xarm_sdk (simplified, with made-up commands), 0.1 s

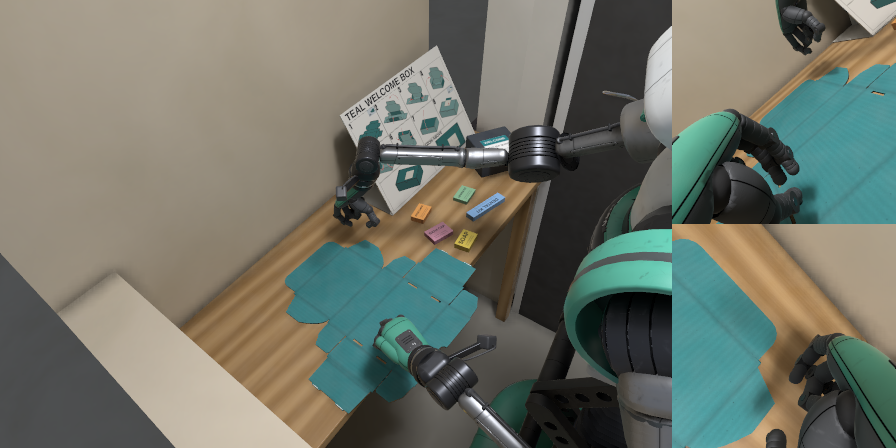R 604 -72 70, -35 -1 -94, 94 2 -35, 29, tips 16 17 107, 16 77 107, 6 44 74, -10 40 66, -21 39 60. L 379 158 57, 35 -19 -91, -83 37 -40, 9, tips 15 -35 124, 23 -60 125, 6 -59 124, -10 -40 66, -21 -39 60. Base. Camera 108 590 910, 47 -54 -70, -82 -55 -13
right.set_servo_cartesian([604.4, -72.3, 70.4, -159.5, -0.1, 91.4])
right.set_gripper_position(253)
right.move_thumb(16.0, 16.8, 106.9)
right.move_index(16.1, 77.0, 107.4)
right.move_middle(6.1, 43.7, 74.2)
right.move_ring(-10.1, 40.2, 66.1)
right.move_little(-21.5, 39.3, 59.8)
left.set_servo_cartesian([379.1, 157.5, 56.8, -156.2, -1.7, -114.9])
left.set_gripper_position(81)
left.move_thumb(15.3, -35.5, 123.7)
left.move_index(23.5, -60.4, 124.7)
left.move_middle(6.5, -58.8, 124.2)
left.move_ring(-10.0, -40.1, 66.2)
left.move_little(-21.1, -39.2, 59.5)
base.move(0.0, 0.0, 0.0)

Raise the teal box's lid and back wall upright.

right.set_servo_cartesian([620.0, -71.1, 72.0, -159.2, -0.3, 92.2])
right.move_thumb(15.6, 16.7, 107.5)
right.move_index(16.1, 77.2, 107.9)
right.move_middle(6.9, 43.7, 74.4)
right.move_ring(-10.5, 40.3, 65.8)
right.move_little(-21.1, 38.7, 59.1)
left.set_servo_cartesian([357.9, 138.4, 48.8, -149.4, -0.9, -119.7])
left.set_gripper_position(103)
left.move_thumb(14.8, -33.5, 124.6)
left.move_index(23.5, -60.5, 125.6)
left.move_middle(6.5, -59.7, 125.5)
left.move_ring(-10.0, -40.2, 65.6)
left.move_little(-20.9, -39.2, 58.9)
base.move(0.1, 0.2, 0.0)
